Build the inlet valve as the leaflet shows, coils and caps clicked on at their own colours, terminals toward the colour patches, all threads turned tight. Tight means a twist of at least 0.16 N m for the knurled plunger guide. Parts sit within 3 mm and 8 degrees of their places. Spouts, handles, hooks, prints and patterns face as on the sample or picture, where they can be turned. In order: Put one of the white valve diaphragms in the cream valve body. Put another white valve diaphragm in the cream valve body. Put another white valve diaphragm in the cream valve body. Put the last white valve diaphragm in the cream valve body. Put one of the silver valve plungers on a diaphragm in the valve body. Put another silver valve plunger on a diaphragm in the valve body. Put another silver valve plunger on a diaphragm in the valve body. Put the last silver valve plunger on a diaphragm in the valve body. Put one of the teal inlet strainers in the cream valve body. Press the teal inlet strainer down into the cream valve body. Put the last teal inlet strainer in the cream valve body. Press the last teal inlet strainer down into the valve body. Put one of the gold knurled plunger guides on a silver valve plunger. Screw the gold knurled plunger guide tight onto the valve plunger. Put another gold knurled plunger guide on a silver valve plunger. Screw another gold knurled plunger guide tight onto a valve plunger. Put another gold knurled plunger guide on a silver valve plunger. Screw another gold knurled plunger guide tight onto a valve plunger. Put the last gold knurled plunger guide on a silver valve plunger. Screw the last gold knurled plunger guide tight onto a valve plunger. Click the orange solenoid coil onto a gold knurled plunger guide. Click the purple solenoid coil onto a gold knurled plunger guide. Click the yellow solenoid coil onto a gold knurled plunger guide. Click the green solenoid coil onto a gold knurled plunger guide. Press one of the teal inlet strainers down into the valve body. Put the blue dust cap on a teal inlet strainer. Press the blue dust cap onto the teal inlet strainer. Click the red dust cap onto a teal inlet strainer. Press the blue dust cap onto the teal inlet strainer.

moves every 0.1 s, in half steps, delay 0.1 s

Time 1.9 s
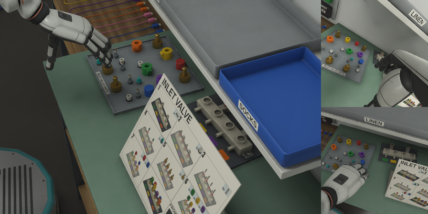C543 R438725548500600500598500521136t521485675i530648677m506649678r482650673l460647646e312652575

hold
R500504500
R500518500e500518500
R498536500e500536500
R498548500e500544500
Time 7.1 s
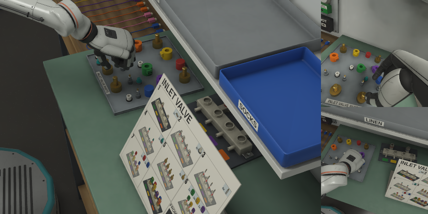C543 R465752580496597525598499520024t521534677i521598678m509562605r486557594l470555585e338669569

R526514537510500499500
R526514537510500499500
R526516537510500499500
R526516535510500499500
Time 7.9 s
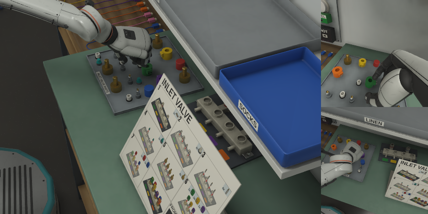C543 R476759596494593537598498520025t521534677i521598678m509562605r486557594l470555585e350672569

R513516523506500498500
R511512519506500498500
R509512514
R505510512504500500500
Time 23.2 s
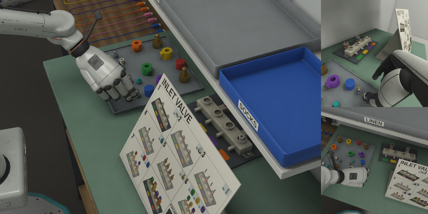C543 R470765561537590522557496418025t521534677i521599678m509562605r486557594l469555585e357667506

R482502509
R494500502500500502500
hold
hold
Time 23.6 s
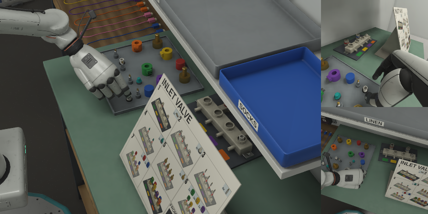C543 R466766563537591522558496418025t521534677i521599678m509562605r486557594l469555585e356667505

hold
hold
R502500498
hold
hold
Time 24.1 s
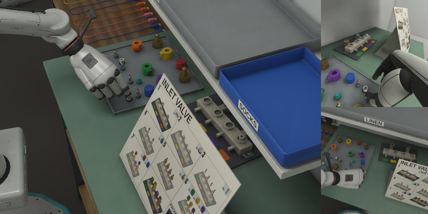C543 R467766563536591522558497418025t521534677i521599678m509562605r486557594l469555585e357667505

hold
R504508502t500505500i500495500
R508518504t500510500i500490500
R512524505t500503500i500498500m500500499r500500499l501500499
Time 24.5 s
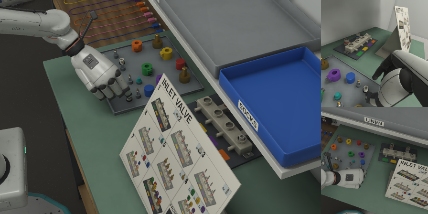C543 R467767563536591522558497418021t521537677i522597678m509562605r486557594l469555585e357667506

R512526505t501506499i501494499m500500497r500501497l501501497
R512524505t500503500i500496500m500500501r500501500l501500500
R510520506t500501500i500498500m500500501r500500501l500500501
R506514506t500504499i500495499m500500498r500500499l500500499
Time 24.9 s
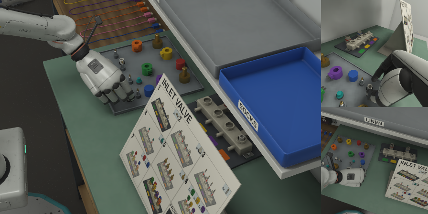C543 R470773565536591522558497418011t522544676i522590678m509562605r486557593l470556584e361667510

R504510504t500499500i499500500m500500501r500500501l500500501
Rt500502500i500497500m500499500r499500500l501500500
Rt500499501i500501501m500500502r500500502l500500501
Rt500501500i500499500r500500501
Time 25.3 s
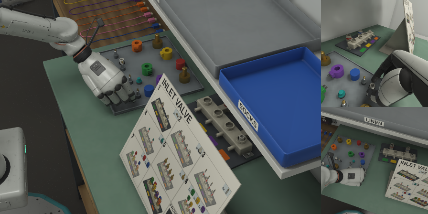C543 R471775566536591522558496418008t522545676i522588678m509561605r486557593l470556584e363667512

Rt499500500i500501500
R500500498t500502500i500497500
Rt500504500i500496500
R500500498500502500500i500496500
Rt500504500i501495500
R500498500500502500500t500504500
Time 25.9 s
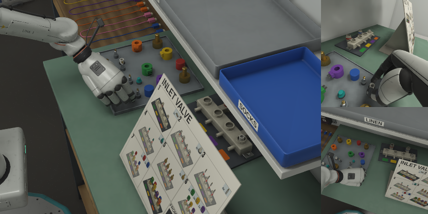C543 R471775565536591521557497418003t522548676i522585678m509562605r486557594l469556584e363667512

R498498500500504500500t499500500i500499500
Rt500503498i500496498m500500498r500500498l501500499
R500496498t501507497i501492497m500499495r500500496l501500496
R500492498t501510497i501491497r500500496
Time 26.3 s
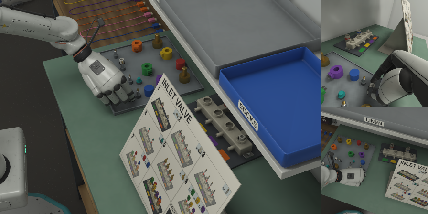C543 R471775566537591521555496417002t521549676i523583678m509562605r486557593l470556584e364667513

R502480496502500500500t501509498i501493498m500500495r500500496l501501496
R506470492m500500495r500500496l501501496
R517466483502502498500i501492498r500500496
R531470475502504496500m500500496r500501496l500501497
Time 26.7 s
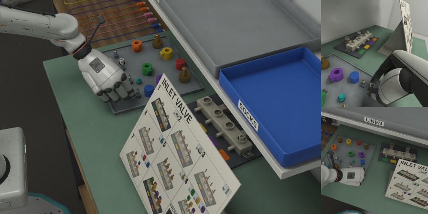C543 R471771565537590521555497417001t522550676i523582678m509562598r486557588l470557579e362667511

R552476461504506494500m500500496r500501496l500501497
R570480451504506492500
R588484448504506492500m500500496r499501497l500501497
R596488449504508494500
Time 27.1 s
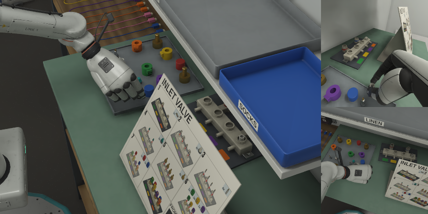C543 R483766557541589522552497415001t522550676i522582678m510562594r486558583l470558575e363667511

R602490455502508496500m500501497r499502498l500501498
R606490459
R608490461498504498500m500502498r500502499
R608490461498506498500
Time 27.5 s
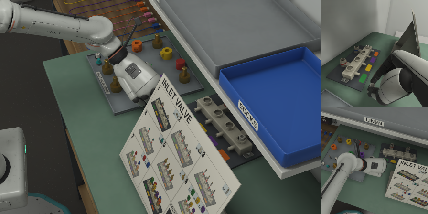C543 R505764547543588522549498413001t522550676i522582678m510563590r486559580l469559572e374669516

R606490459498504500500
R604492457498502500500
R602494449498500500500
R595496441496500502500
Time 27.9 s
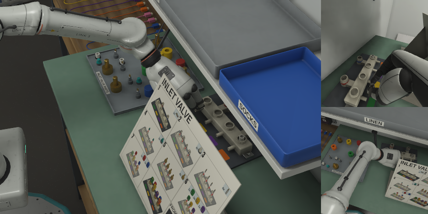C543 R528762538542589520547498412002t522550676i522582678m510564589r486560580l469559572e390674519

R577498440496498502500
R558502449496498502500
R540502460498498500500
R525504473
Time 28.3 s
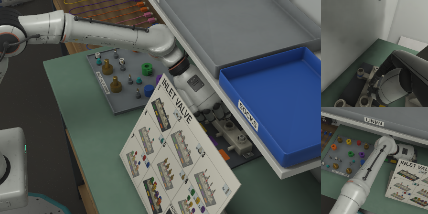C543 R547762525538591518549498413002t522550676i522582678m510564589r486560580l469559572e405681518

R509502486
hold
hold
hold
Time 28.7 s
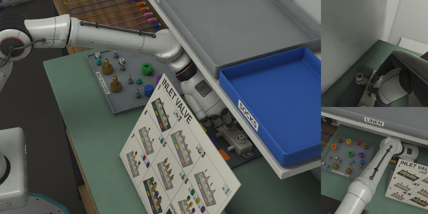C543 R549763523538591519549497413002t522550676i522582678m510564589r486560580l469559572e406681517

R500500500498500500500
R498502500
R496504500
R496506500
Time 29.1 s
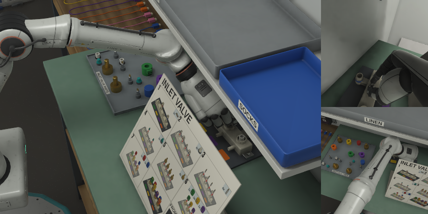C543 R549763523538591518549497413002t522550676i522582678m510564589r486560580l469559572e406682518

R498506500
R498508500
R498510498
R498508498
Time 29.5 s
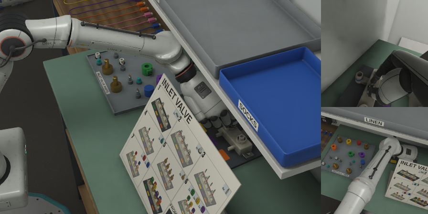C543 R549765523538591518549496413002t521550676i522582678m510564589r486560580l469559572e407682518

hold
hold
Rt502506498i501494498
R500502500500498500500t500502499i500498499
